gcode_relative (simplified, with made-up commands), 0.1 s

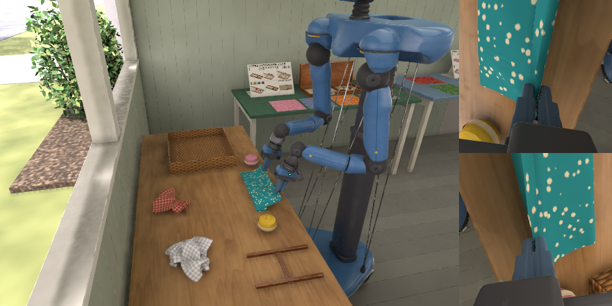R 360 -129 65, 36 0 -93, 93 -3 36, 2. L 365 84 65, 36 0 -93, -93 2 -36, 7. Base. Camera 843 1220 929, -19 -86 -48, -97 22 -2

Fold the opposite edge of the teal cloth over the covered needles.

T1 G91 G1 X-3.5 Y0.3 Z-8.7 A0.0 B-0.7 C0.0 S4.8
T2 G91 G1 X-3.9 Y0.5 Z-8.6 A-0.5 B-0.9 C0.0 S5.7
